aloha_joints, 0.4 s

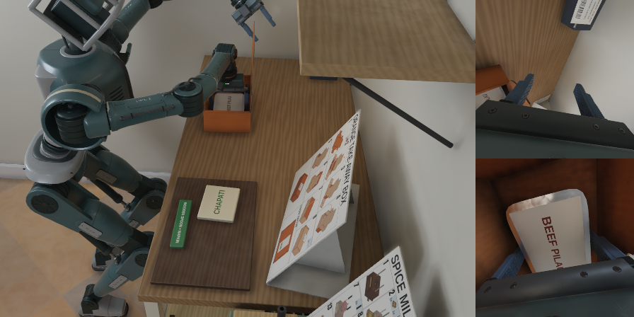R joints 91 -15 -90 57 -92 89 -14, 470 146 26, 5 0 -100, -100 8 -5, 110. L joints 119 64 -109 79 -59 54 -95, 605 361 211, 61 -43 -66, 72 -5 70, 75. Torso joints 255. Base. Camera 423 -1293 968, 4 77 -63, 100 -5 1
[2.078, 1.122, -1.911, 1.378, -1.035, 0.951, -1.659, 0.68, 1.582, -0.254, -1.576, 0.993, -1.606, 1.556, -0.248, 1.00, 0.255, 0.000, 0.000, 0.000]

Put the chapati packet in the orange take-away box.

[2.078, 1.123, -1.911, 1.379, -1.035, 0.951, -1.659, 0.68, 1.684, -0.255, -1.509, 0.987, -1.547, 1.646, -0.251, 1.00, 0.255, 0.000, 0.000, 0.000]
